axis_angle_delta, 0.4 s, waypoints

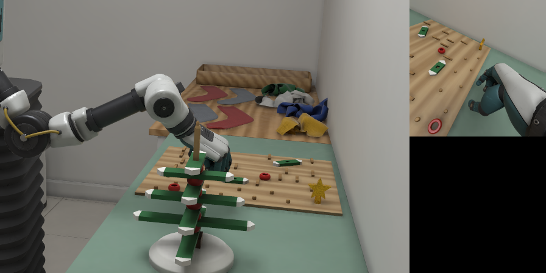R 618 -215 81, 3 34 -94, 99 -11 0, 24, tips 15 20 124, 15 74 125, 6 43 74, -10 40 66, -21 39 60. Base. Camera 536 -1452 513, 5 96 -27, 100 -4 5

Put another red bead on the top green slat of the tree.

position: 0.0 -0.1 0.0; rotation: 0.99 0.09 -0.12 0.2; gripper: 2.3; thumb: 0.0 0.1 0.0; index: 0.0 -0.1 0.0; middle: 0.0 0.0 0.0; ring: 0.0 0.0 0.0; little: 0.0 0.0 0.0
base: -0.8 3.9 2.6
